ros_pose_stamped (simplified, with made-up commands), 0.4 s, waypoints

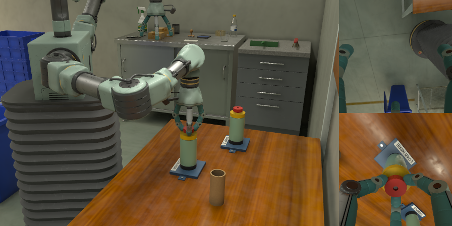R 470 -270 157, 0 0 -100, 9 100 0, 30, tips 0 -23 147, 21 11 146, -19 12 146. L 383 355 374, 0 0 -100, 0 -100 0, 142, tips 0 82 147, 71 -41 147, -71 -41 147. Base. Camera 342 -1356 635, 5 93 -36, 100 -6 -1
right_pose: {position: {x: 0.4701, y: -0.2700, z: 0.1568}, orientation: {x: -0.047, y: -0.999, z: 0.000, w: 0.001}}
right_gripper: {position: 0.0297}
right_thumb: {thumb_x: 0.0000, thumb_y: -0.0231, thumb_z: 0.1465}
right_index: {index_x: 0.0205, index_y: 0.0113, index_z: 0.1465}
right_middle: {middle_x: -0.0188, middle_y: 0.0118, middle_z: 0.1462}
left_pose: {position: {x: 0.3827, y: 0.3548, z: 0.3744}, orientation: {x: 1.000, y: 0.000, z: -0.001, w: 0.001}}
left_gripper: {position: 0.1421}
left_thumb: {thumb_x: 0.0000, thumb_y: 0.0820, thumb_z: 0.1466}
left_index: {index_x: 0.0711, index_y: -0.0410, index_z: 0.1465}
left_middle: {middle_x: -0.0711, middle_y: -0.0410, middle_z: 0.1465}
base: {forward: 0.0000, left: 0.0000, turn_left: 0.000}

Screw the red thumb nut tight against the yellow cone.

right_pose: {position: {x: 0.4701, y: -0.2702, z: 0.1566}, orientation: {x: -0.568, y: -0.823, z: 0.000, w: 0.002}}
right_gripper: {position: 0.0158}
right_thumb: {thumb_x: 0.0000, thumb_y: -0.0210, thumb_z: 0.1464}
right_index: {index_x: 0.0170, index_y: 0.0094, index_z: 0.1455}
right_middle: {middle_x: -0.0163, middle_y: 0.0094, middle_z: 0.1452}
left_pose: {position: {x: 0.3827, y: 0.3551, z: 0.3743}, orientation: {x: 1.000, y: 0.000, z: -0.001, w: 0.000}}
base: {forward: -0.0001, left: 0.0001, turn_left: 0.000}
